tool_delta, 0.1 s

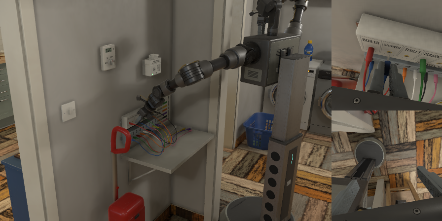R 660 300 2427, 0 100 0, 45 0 89, 110. L -163 753 1931, -55 77 33, 52 0 86, 11. Base. Camera 966, 0 34 94, 100 0 0

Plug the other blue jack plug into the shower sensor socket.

R500500500 L507500506500500500490 B500500500
